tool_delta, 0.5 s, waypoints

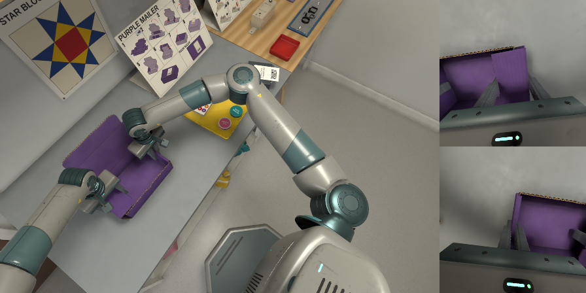R -241 885 357, -1 100 0, -57 0 -82, 9. L -361 874 178, 1 100 2, -56 2 -83, 69. Base. Camera 911, 1 91 41, 100 -1 0

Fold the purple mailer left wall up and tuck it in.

R500497503500501500491 L500507522498501500490 B500500500
